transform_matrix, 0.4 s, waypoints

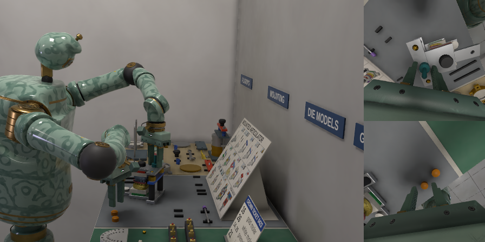R 331 -157 903, 0 0 -100, -50 -87 0, 36. L 457 -1 986, 0 0 -100, -64 77 0, 34. Base. Camera 441 -1476 1426, 7 98 -19, 100 -7 3
right matrix: 0.866 -0.499 0.005 0.331 -0.499 -0.866 -0.004 -0.157 0.006 0.001 -1.000 0.903; gripper: 0.036
left matrix: -0.766 -0.643 -0.003 0.457 -0.643 0.766 -0.004 -0.001 0.005 -0.001 -1.000 0.986; gripper: 0.034
base: 0.000 0.000 0.000

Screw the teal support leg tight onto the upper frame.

right matrix: 0.866 -0.499 0.005 0.331 -0.499 -0.866 -0.003 -0.157 0.006 0.001 -1.000 0.903
left matrix: -0.007 -1.000 -0.001 0.457 -1.000 0.007 -0.005 -0.001 0.005 0.001 -1.000 0.986
